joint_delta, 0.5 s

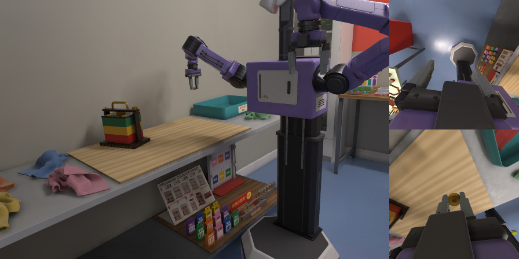R joints 137 34 -113 98 82 -95 4, -11 -679 262, 1 0 -100, -93 37 0, 28. L joints 159 59 62 115 4 -135 104, 345 240 411, 1 0 -100, 0 -100 0, 94. Torso joints 732. Base. Camera 1259 659 510, -65 -70 -28, -72 69 -8

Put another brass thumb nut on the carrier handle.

R497497503501499501502472 L496498500497498501497500 B610500502
